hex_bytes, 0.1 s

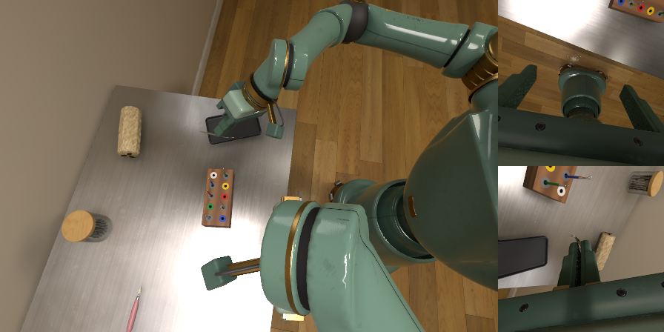R -70 517 257, -61 77 -20, -60 -61 -52, 3. L 48 400 -5, 0 100 0, 3 0 100, 110. Camera 700, -1 95 31, 100 2 0

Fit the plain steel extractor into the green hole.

84085080081781A8E7FF6800800800800800800000
